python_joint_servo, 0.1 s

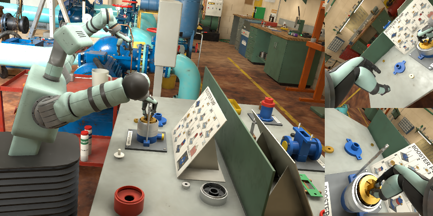R joints 128 53 -94 116 93 -75 105, 526 -17 132, 1 2 -100, 97 26 1, 8, tips 14 24 104, 14 52 106, 5 37 53. L joints 131 97 -64 113 143 -114 78, 449 272 356, 0 0 -100, -98 18 0, 25, tips 13 -13 105, 13 -65 106, 5 -36 63. Torso joints 126. Base. Camera 150 -1307 690, 30 89 -36, 95 -28 10
right.servo_j([2.239, 0.933, -1.648, 2.027, 1.625, -1.307, 1.831])
right.gripper.move(0.008)
right.move_thumb(0.014, 0.024, 0.104)
right.move_index(0.014, 0.052, 0.106)
right.move_middle(0.005, 0.037, 0.053)
left.servo_j([2.294, 1.696, -1.110, 1.967, 2.499, -1.985, 1.358])
left.gripper.move(0.025)
left.move_thumb(0.013, -0.013, 0.105)
left.move_index(0.013, -0.065, 0.106)
left.move_middle(0.005, -0.036, 0.063)
torso.move(0.126)
base.move(0.000, 0.000, 0.000)

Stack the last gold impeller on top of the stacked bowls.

right.servo_j([2.238, 0.931, -1.648, 2.024, 1.626, -1.307, 1.830])
right.gripper.move(0.000)
right.move_thumb(0.015, 0.033, 0.102)
right.move_index(0.014, 0.043, 0.103)
right.move_middle(0.005, 0.038, 0.053)
left.move_thumb(0.013, -0.014, 0.105)
left.move_middle(0.005, -0.036, 0.062)
